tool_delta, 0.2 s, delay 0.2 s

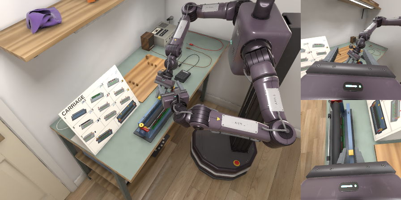R 4 949 869, -36 77 -53, -83 0 56, 25. L 48 696 708, -23 9 97, 97 0 23, 80. Base. Camera 1032, -4 75 67, 100 5 0

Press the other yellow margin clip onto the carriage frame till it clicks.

R502500497500500500501 L500500500 B500500500
